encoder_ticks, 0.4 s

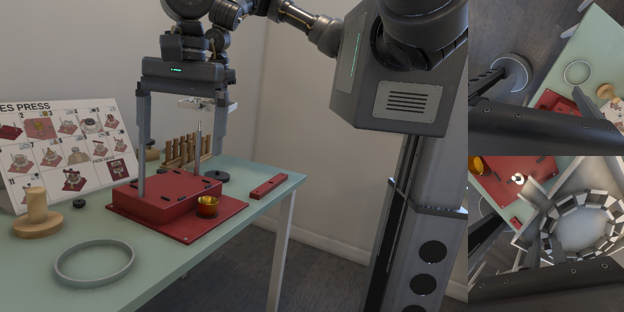R joints 118 23 -122 110 -72 23 -61, 477 -229 1046, -10 -14 -99, 79 -61 0, 21. L joints 129 52 -129 124 -72 15 -120, 430 370 1056, 0 0 -100, 99 -11 0, 110. Torso joints 775. Base. Camera 288 830 1174, 12 -96 -27, -99 -14 9
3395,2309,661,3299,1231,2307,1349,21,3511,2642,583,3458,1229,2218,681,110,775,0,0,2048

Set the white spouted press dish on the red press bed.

3412,2131,675,3226,1265,2308,1011,0,3511,2643,583,3460,1229,2217,682,110,775,0,0,2048
